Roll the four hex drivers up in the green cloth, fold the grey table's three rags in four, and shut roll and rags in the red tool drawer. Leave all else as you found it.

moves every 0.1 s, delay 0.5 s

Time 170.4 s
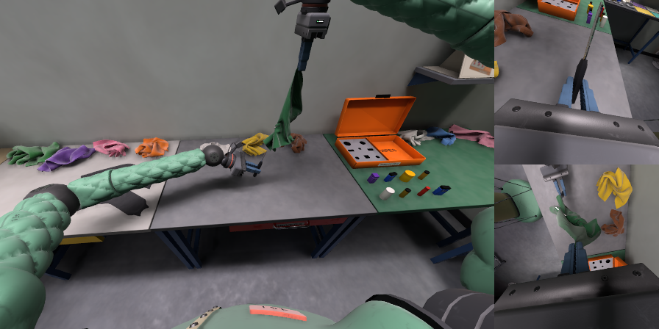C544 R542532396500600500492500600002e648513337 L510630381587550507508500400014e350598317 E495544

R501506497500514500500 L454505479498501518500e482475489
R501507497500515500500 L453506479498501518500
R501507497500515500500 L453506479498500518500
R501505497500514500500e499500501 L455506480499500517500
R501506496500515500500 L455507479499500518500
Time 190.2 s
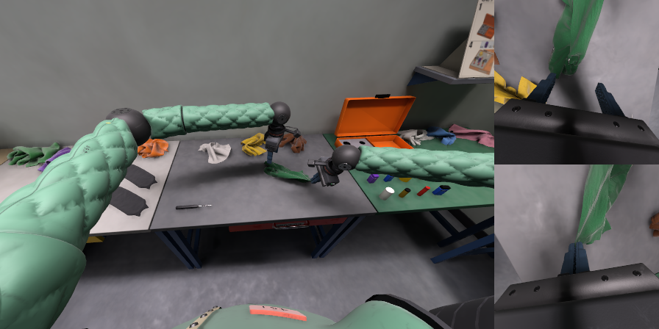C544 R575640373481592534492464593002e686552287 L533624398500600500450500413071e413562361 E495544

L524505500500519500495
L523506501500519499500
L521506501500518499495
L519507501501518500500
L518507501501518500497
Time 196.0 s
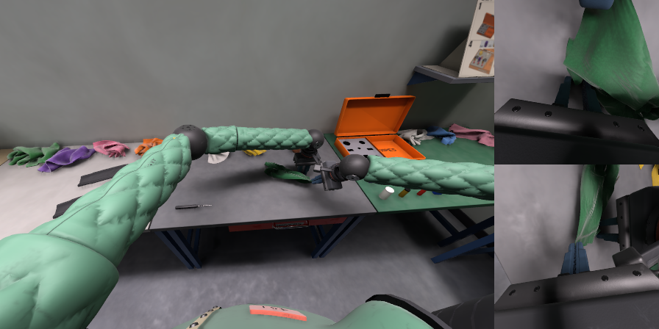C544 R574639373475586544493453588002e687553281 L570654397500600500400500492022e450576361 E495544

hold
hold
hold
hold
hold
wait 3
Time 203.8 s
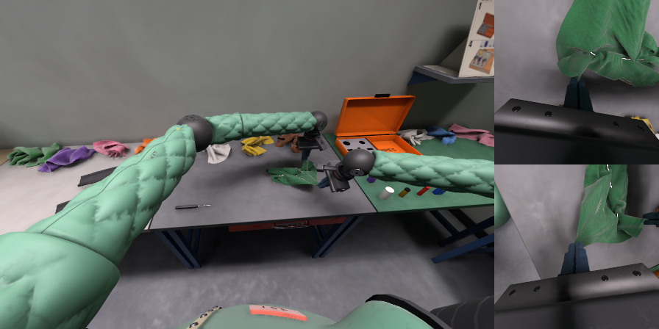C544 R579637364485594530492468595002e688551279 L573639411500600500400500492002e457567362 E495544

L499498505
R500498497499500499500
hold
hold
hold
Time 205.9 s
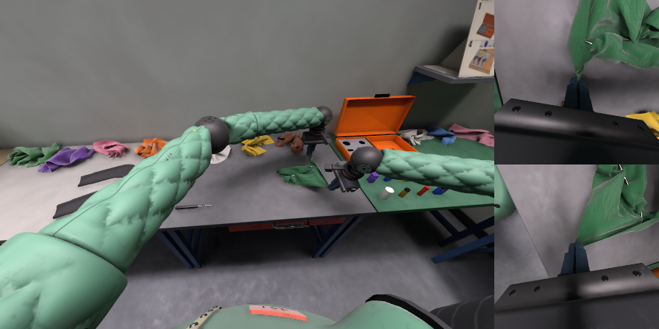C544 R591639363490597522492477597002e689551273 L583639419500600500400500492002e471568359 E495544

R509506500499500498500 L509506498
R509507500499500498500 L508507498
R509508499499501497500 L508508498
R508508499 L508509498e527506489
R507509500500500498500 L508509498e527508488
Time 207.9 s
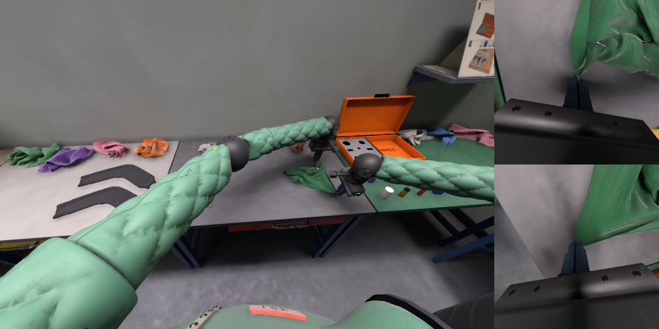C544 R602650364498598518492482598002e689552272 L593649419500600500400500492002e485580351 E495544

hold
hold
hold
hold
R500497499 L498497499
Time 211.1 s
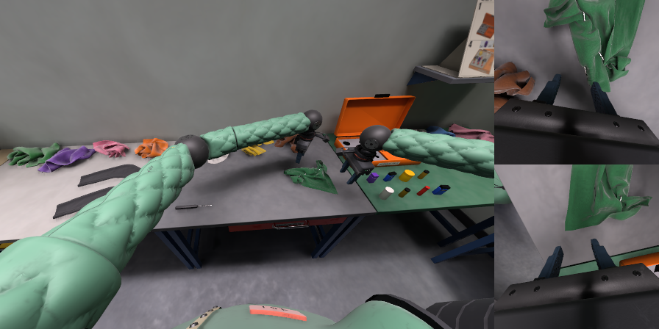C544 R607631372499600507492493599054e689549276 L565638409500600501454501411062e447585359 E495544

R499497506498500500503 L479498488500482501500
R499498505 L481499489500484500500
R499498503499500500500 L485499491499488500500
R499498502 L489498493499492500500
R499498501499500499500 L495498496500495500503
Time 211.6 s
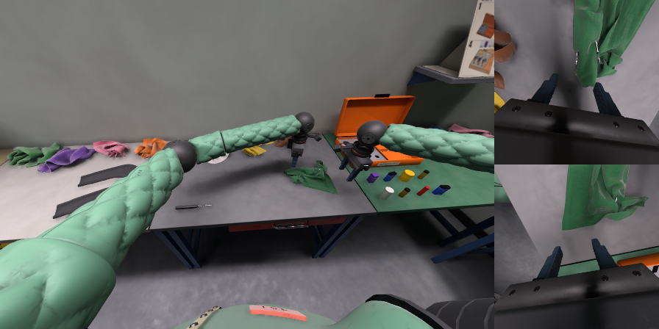C544 R607630375500600503492497600057e687548280 L555638404500600500485500401067e436590357 E495544

L497499497
hold
L499498499
hold
hold
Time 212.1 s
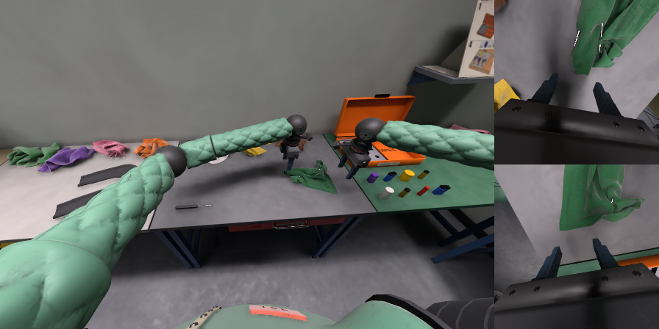C544 R607630378500600500492500600060e687548283 L548638399500600500508500400067e429594356 E495544

hold
L499500499
L500503498500500500495
L500507498e507502500
L501511497500500500491e507504499
L501515497e508507498
L502517496500500500495
L503517496
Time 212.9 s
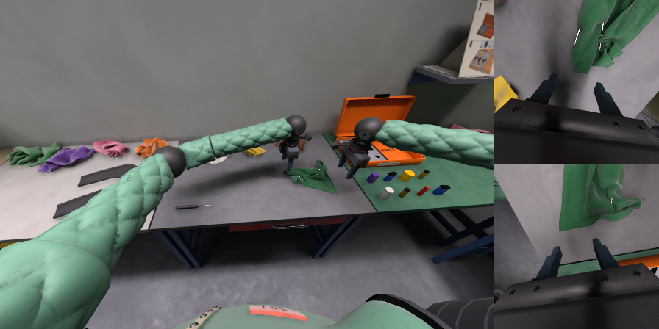C544 R607630378500600500492500600060e687548283 L548639399500600500509500400070e429594356 E495544

L503517496500500500497
L502515496
L501513496
L501509497
L500505498
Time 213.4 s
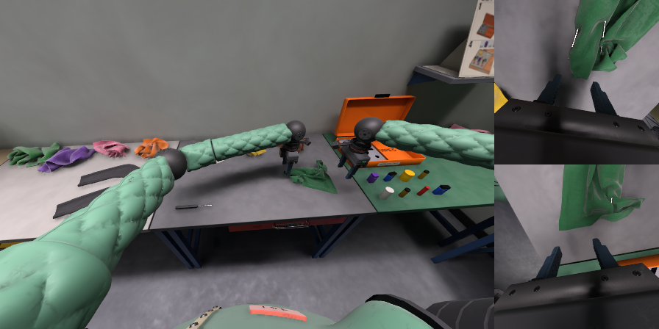C544 R607630378500600500492500600060e687548283 L549646398499600500509500400056e430597355 E495544

L500501499
hold
hold
hold
L499498499500500499490
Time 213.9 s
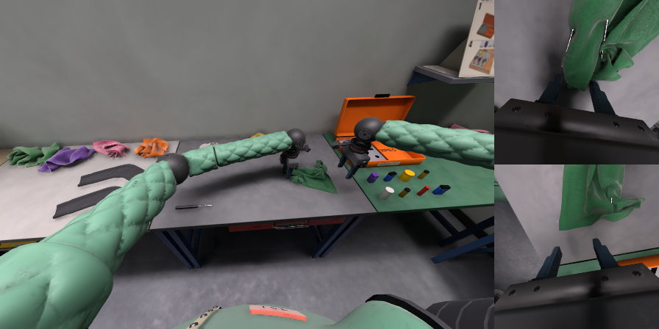C544 R607630378500600500492500600060e687548283 L550654397499600499509499400053e431600353 E495544

hold
hold
hold
hold
hold
L499498499500500500491
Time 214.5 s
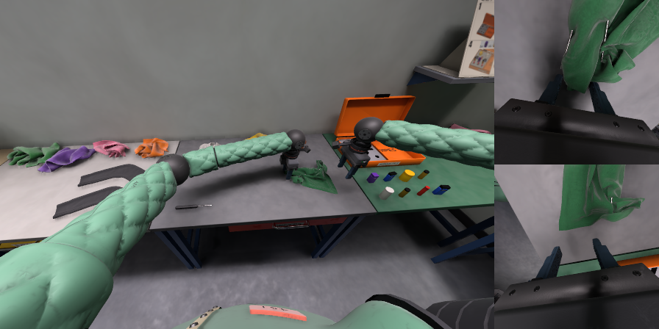C544 R607630378500600500492500600060e687548283 L550654397500600499509499400050e431601353 E495544

hold
hold
hold
L500498499501500500490
L500498499501500500490
hold
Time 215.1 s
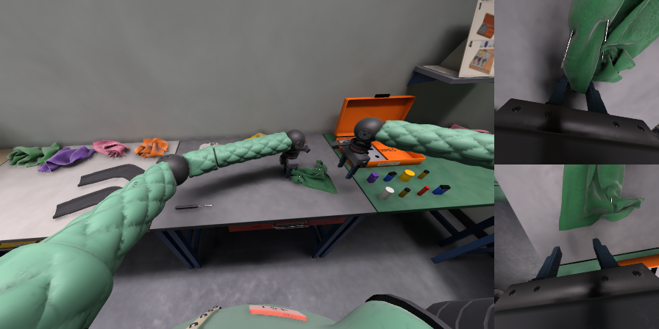C544 R607630378500600500492500600060e687548283 L550654397500600499509499400034e431601353 E495544

hold
L499499499500500500490
L499499499500500500490
L499499499500500500503
hold
L499498498500500500494
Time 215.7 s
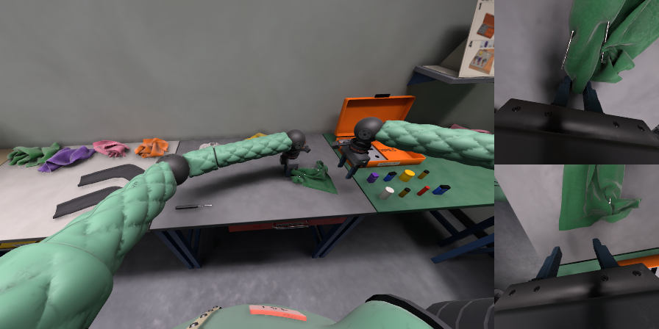C544 R607630378500600500492500600060e687548283 L550654397500600500509500400024e431601353 E495544

hold
L499498499
hold
L499498499500500500495
hold
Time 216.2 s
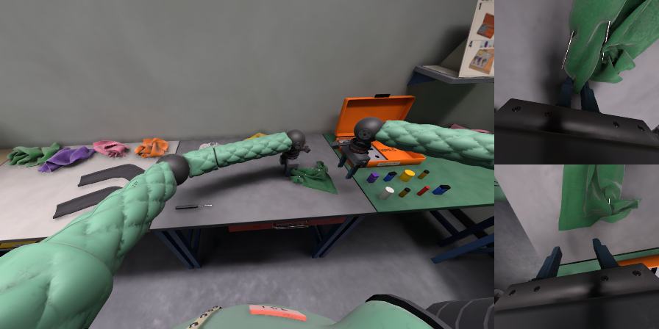C544 R607630378500600500492500600060e687548283 L550654397500600500509500400017e431601353 E495544

hold
hold
hold
hold
hold
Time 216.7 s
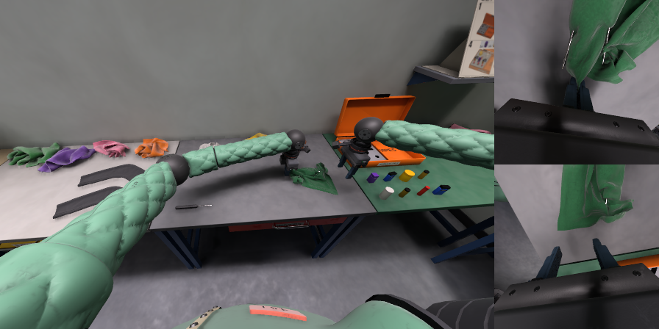C544 R607630378500600500492500600060e687548283 L550654397500600500509500400003e431601353 E495544

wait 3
L500496499
R499498500 L501492499
R499497501 L502484499
R499496501 L503478500
R499496502 L504473500
R499496503 L504470499
R498496504 L503468499e509484506
R498496504 L502468499e509482507
R498496504 L502468499e509484506
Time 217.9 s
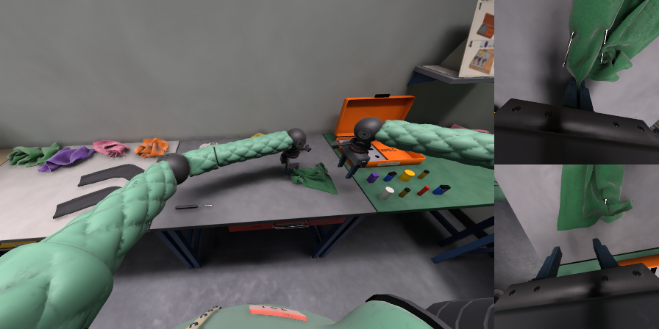C544 R607629378500600500492500600060e686548284 L551650397500600500509500400003e432598354 E495544

R499496505 L503467499
R499495505 L503466498
R498496506 L502467498
R498496506 L502466498
R498496506 L502467498
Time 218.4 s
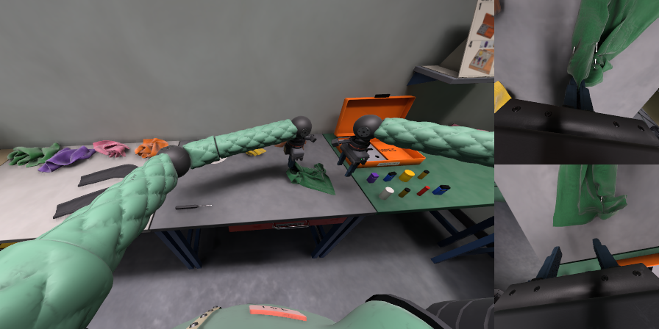C544 R607628381501600500492500600060e686548285 L553636397499600500509500400003e434591357 E495544

R499496506 L502468497e508474507
R499495506 L502468497e504466508
R499495506 L500468498e505469507
R498496506500500501500 L500470497e506480504
R495497505500500507500 L498471497e504477504
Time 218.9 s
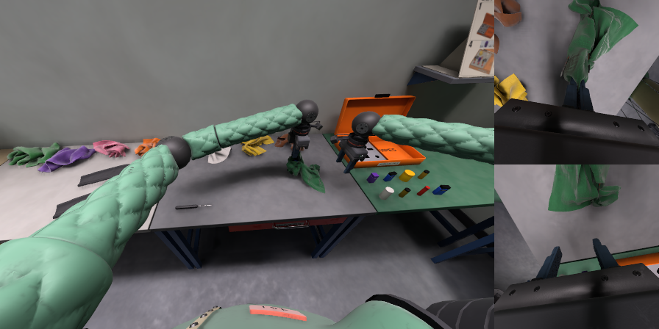C544 R607627384500600500492500600060e685547288 L555619397500600500509500400003e436583359 E495544

R493496504499500513500 L496472497e499470504
R491496503499501517500 L492472497e498472504
R488496504499501518500 L490472496e496481502
R485496503499500518500 L486474497e494479502
R484494504499500517500 L483474497e488473501
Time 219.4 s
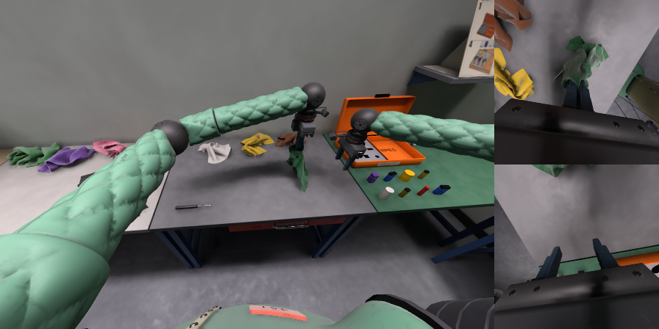C544 R606626388499600500492500600060e684547290 L556604396500600500509500400003e435569363 E495544

R482496502499500517500 L481476497e486477500
R482495502499500517500 L480476496e489483500
R483496501499500516500e498505506 L481479496
R486496501499500513500 L483482496
R489495501500500510500 L487486497
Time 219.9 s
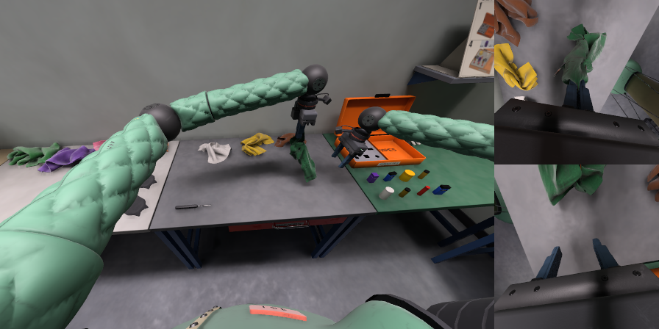C544 R601624390470595497492500600060e685548287 L551591395499600500509500400003e429554364 E495544

R493498499500500506500 L491493497
R496498499500500503500 L496495498
hold
hold
hold
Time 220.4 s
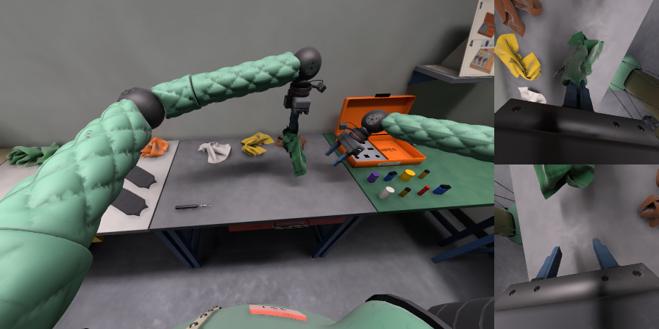C544 R593623392446584496492500600060e685549287 L542581394500600500509500400003e421548363 E495544

hold
hold
R498498498
hold
hold
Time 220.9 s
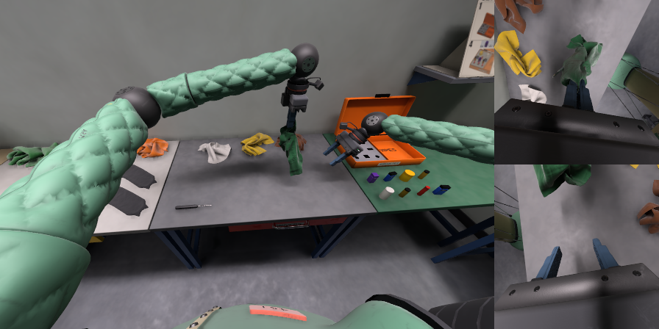C544 R592623392443582496492500600060e685550287 L541580393499600500509500400003e420547363 E495544

hold
hold
hold
L499460499
L499433499e511462500
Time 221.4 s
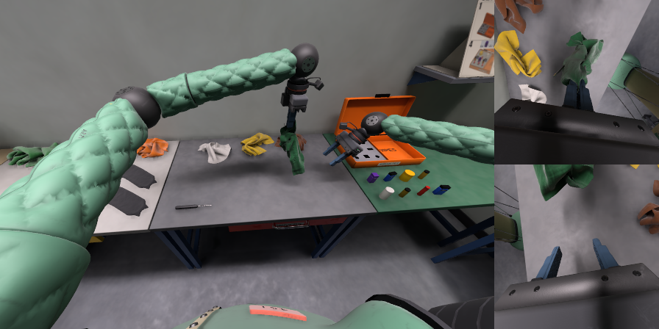C544 R592623392443582496492500600060e685550287 L541580393499600500509500400003e420547363 E495544

L499475498e503470499
L499538497e498507500
R499499500 L498516499e504505501
L499461501e509475499
L500481499e504472498
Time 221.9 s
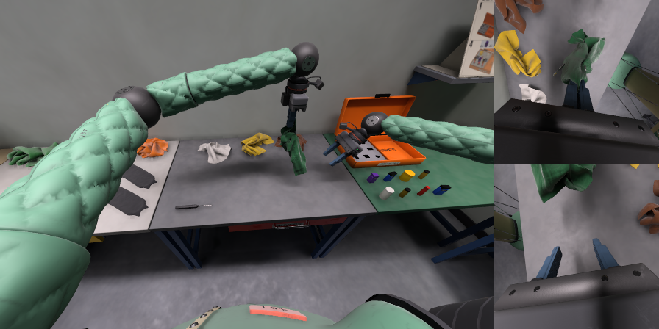C544 R592623391443582495492500600060e685549286 L541571394500600500509500400003e421539363 E495544

L499535496e500502500
L498515497e504504501
L499461500e509483499
L499483499e506494500
L499537497
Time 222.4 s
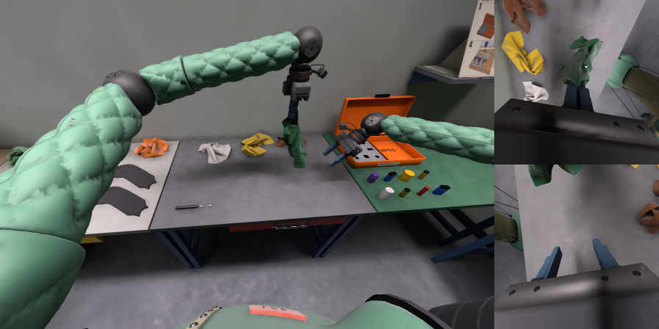C544 R592624392443582495492500600060e685550286 L541565394500600500509500400003e420531361 E495544

L498516498
L499460500
L499481498e506492500
L499543496e502525503
L499554498
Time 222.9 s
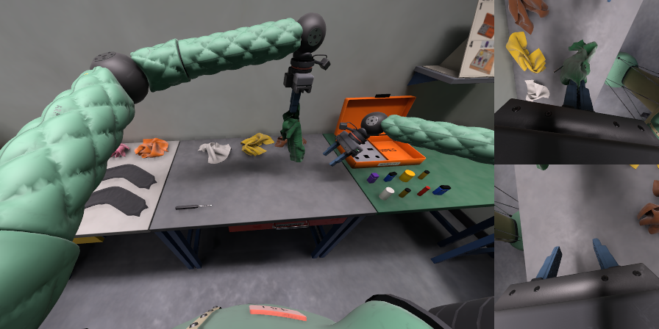C544 R592623392443582496492500600060e685550287 L541570394499600500509500400003e419532362 E495544

L499525501
L499502500
hold
hold
hold
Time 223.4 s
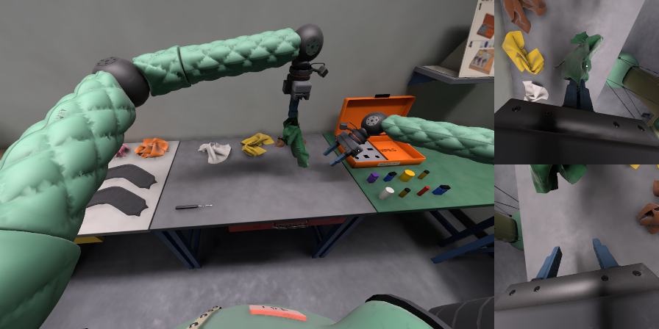C544 R592623392443582496492500600060e685550287 L541578394499600500509500400003e418536363 E495544

hold
hold
hold
hold
hold
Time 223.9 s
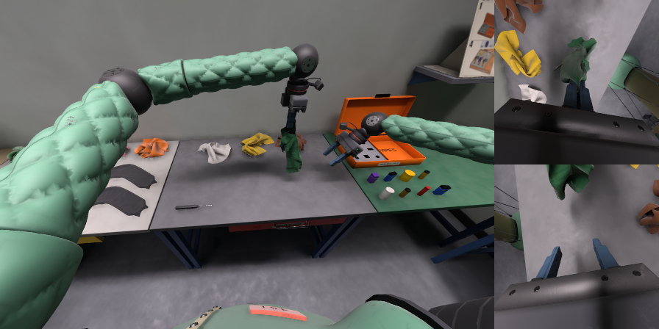C544 R592623392443582496492500600060e685550287 L541581393499600500509500400003e418536362 E495544

hold
hold
hold
L499498499
hold
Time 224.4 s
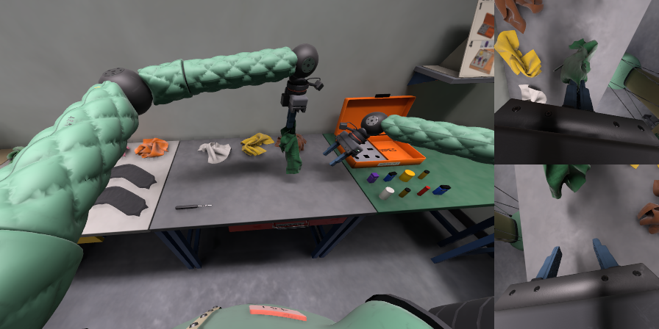C544 R592623392443582495492500600060e685550287 L541581393499600500509500400003e418536362 E495544

hold
hold
hold
hold
hold
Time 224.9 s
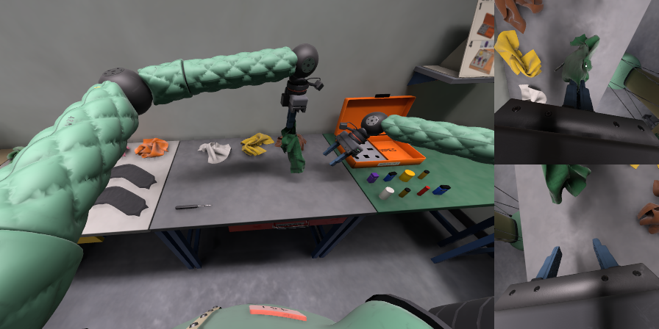C544 R592623392443582496492500600060e685550287 L541581394499600500509500400003e418536362 E495544

hold
hold
hold
hold
hold
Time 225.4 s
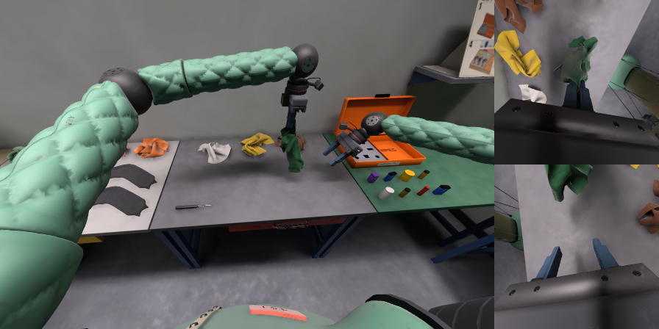C544 R592623392443582496492500600060e685550287 L541581394499600500509500400003e418536362 E495544

hold
hold
hold
hold
hold
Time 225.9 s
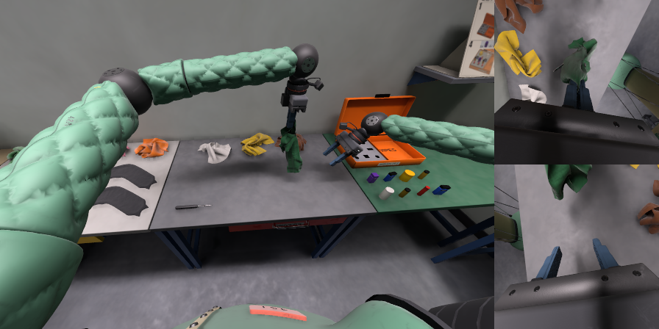C544 R592623392443582496492500600060e685550287 L541581394499600500509500400003e418536362 E495544

hold
hold
hold
R497498499500500502500 L499497499
R495497499499500504505 L499495499
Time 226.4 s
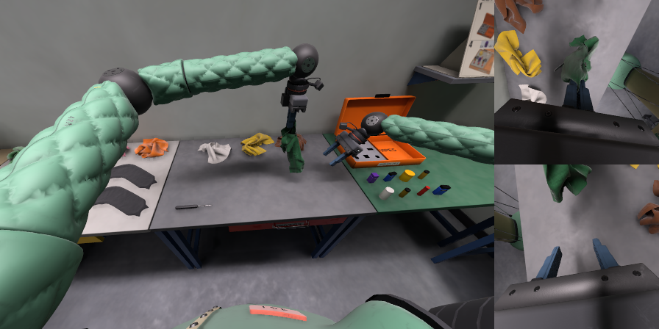C544 R592623392443582496492500600060e685550287 L541581394499600500509500400003e418536362 E495544

R491496499499500507500 L498492498
R488496499499500510509 L498489498
R484496499499500513500 L498487499
R482494499499500515504 L498485499
R482494499499500515500 L497485498
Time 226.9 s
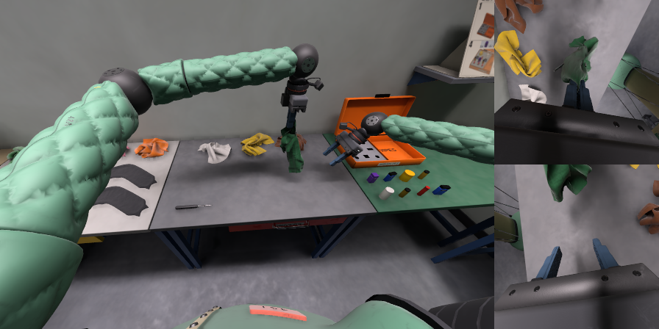C544 R591623392442581495492500600060e685550287 L541580394499600500509500400003e418536362 E495544

R482494499499501516504 L497485498
R481494499499500516500 L497485498
R482494499499500516505 L497485498
R482494499499500516500 L497485499
R483494499499500516504 L497485499
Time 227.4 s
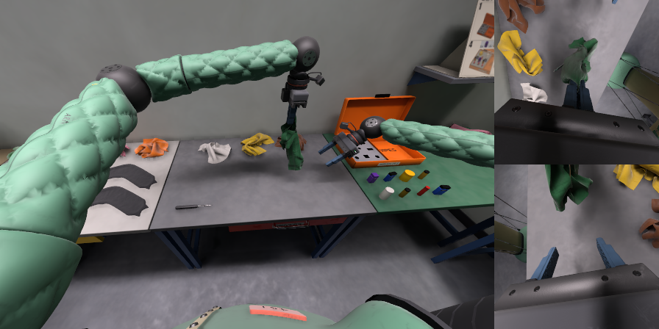C544 R584622392426567494492500600073e685553288 L540575394500600500509500400003e418533362 E495544

R483494500499500516500 L498485498
R483494499499500515503 L497485498
R486495499499500512500 L498488498
R489495499499500509500e494521507 L498491499e506497500
R492495499500500507500e495528502 L498493498e505498500
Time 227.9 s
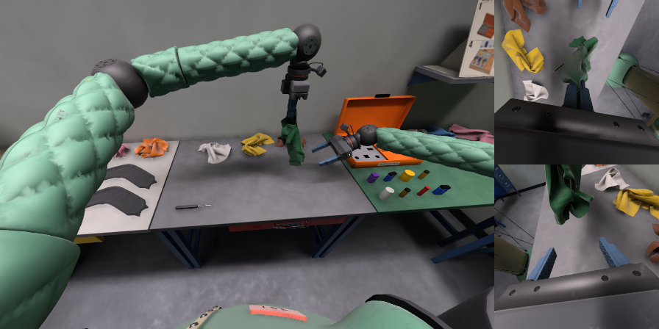C544 R575619392411544493492500600086e684557290 L539568394500600500509500400003e418530362 E495544

R494497498500500506500e495529501 L498493498e506499501
R495497499500500505500e495524502 L499494498
R496498499499501504500e495517504 L499495499
Re496510505
hold
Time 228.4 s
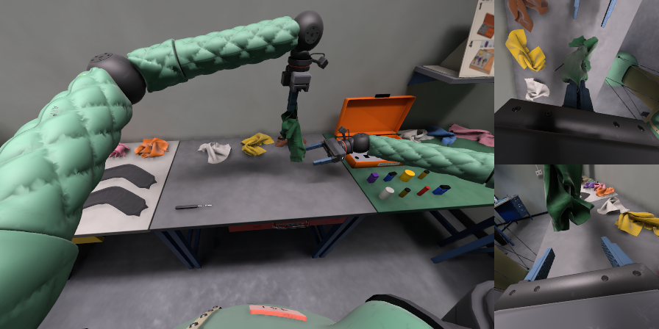C544 R569617392403524492492500600089e682566291 L539563393499600500509500400003e418527361 E495544

R499497499
hold
hold
hold
hold
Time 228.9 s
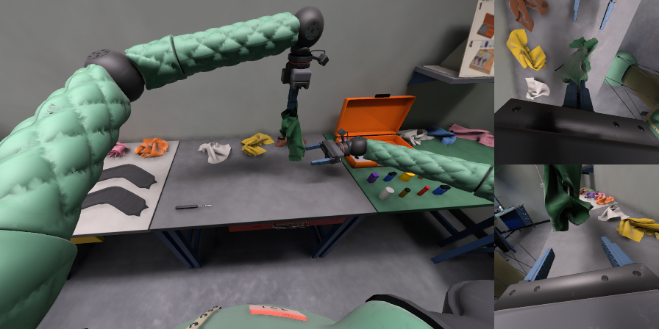C544 R567617392402517492492501600089e682571290 L538562393499600500509500400003e417526361 E495544

hold
hold
hold
hold
hold
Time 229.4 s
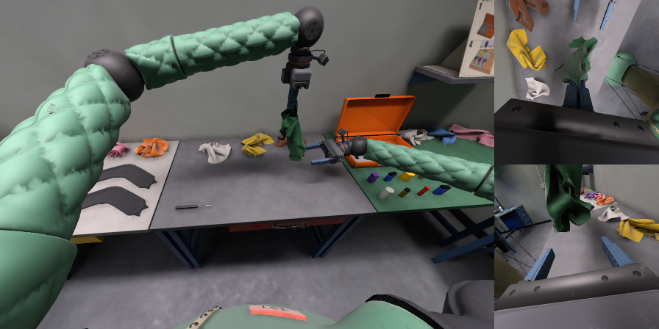C544 R567617392402517492492501600089e682571290 L538562393499600500509500400003e417526361 E495544

hold
hold
hold
hold
hold
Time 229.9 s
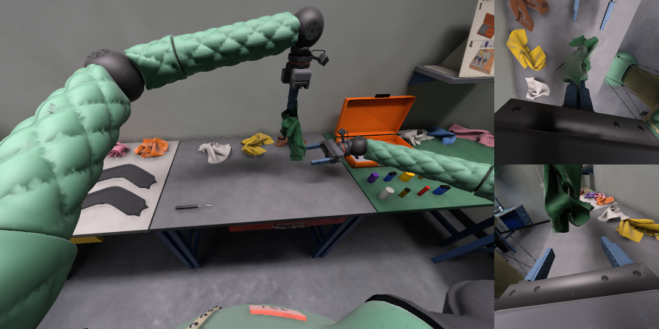C544 R567617392402517492492501600089e682571290 L538562393499600500509500400003e418526361 E495544

hold
hold
hold
hold
hold
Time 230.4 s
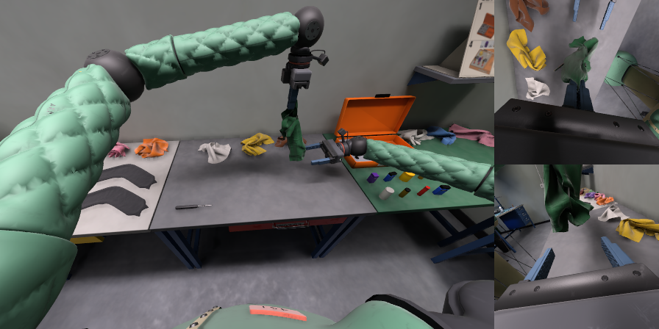C544 R567617392402517492492501600089e682571290 L538562393499600500509500400003e417526361 E495544

R499497498 L499498499500502500500
R499495498501501500497 L499498499500505500500
R499491498501502500500 L499498498500509500500
R498488497500503500500e500504498 L499498498500512499500
R498484496500503501500e501506495 L499499498500515499500
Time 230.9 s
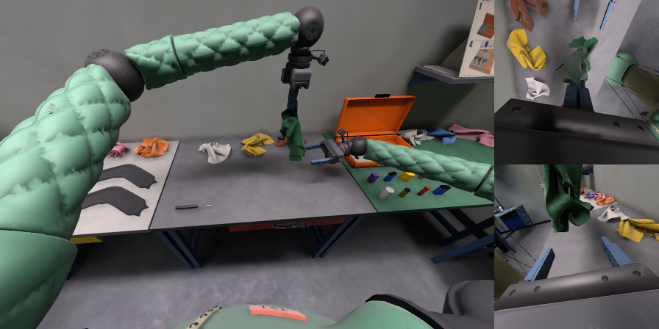C544 R567617392402517492492501600089e682571290 L538562393499600500509500400003e417526361 E495544

R498484495500504501494e501506494 L498499499500517500500
R499482496500505501500e502503493 L499498499500519500500
R498482496500505501497e502501494 L499498499500519500500
R498482495500504501500e502502494 L499499498500519500500
R498483496500504501497e501504495 L499498498501519500500
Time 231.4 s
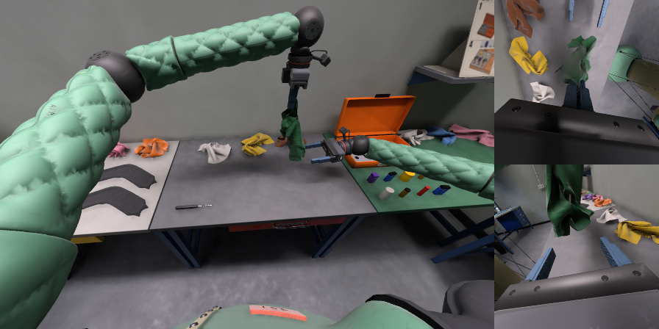C544 R567613391402517496496500600086e683571287 L538562393500600499492499400003e417527361 E495544

R498483496501504501500e502504493 L499498498501519500500
R498483496501505501496e501502495 L499498499500519500500
R498482495500504501500e501503495 L499498499500519500500
R499482496500504501497e501503495 L499498499500518500500
R498482495500504501500e501503495 L499498498500519500500
